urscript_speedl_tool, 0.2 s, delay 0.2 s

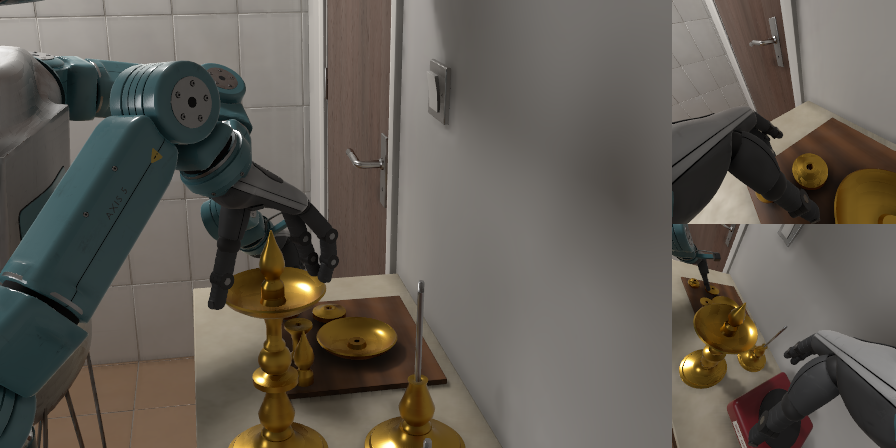R -66 335 726, 0 100 0, 79 0 61, 96, tips 15 -12 123, 21 106 124, 4 106 125. L -43 576 1235, 50 87 -4, -7 0 -100, 70, tips 15 12 123, 15 -101 125, 6 -43 75. Base. Camera 648, 0 35 94, 100 0 0

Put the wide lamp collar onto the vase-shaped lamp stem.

speedl(in_tool([0.000, 0.000, 0.000, 0.00, 0.00, 0.00]), a=5) # right
rq_move(0) # right
set_thumb([0.000, 0.000, 0.000]) # right
set_index([0.000, 0.000, 0.000]) # right
set_middle([0.000, 0.000, 0.000]) # right
speedl(in_tool([0.002, 0.001, 0.069, 0.00, 0.00, 0.00]), a=5) # left
rq_move(127) # left
set_thumb([0.001, -0.017, 0.002]) # left
set_index([0.001, 0.026, 0.002]) # left
set_middle([0.000, 0.000, 0.000]) # left
set_base([0.000, 0.000, 0.00])
